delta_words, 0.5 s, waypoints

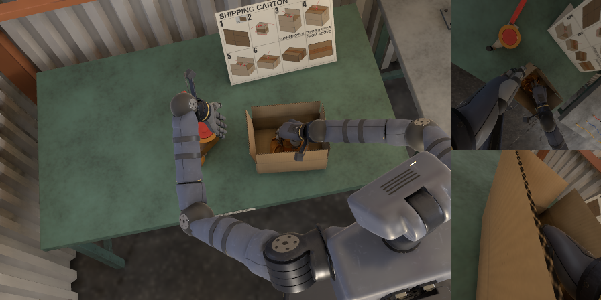R 28 1624 675, 0 100 0, -85 0 53, 29, tips 16 24 124, 25 68 126, 6 67 125, -10 43 56, -22 42 51. L -120 1337 663, 92 38 11, 39 -91 -14, 30, tips 55 -104 74, 27 -144 97, 4 -153 102, -18 -144 97, -40 -123 85. Base. Camera 1674, -11 92 37, 99 12 0

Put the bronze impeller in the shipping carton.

R down 4 near 1 open 6t500496500i500504500m500504500r500499501l500500500 L up 1 near 1 tipaway 0 open 1t499500500i500500500m501500500r500499499l500501501
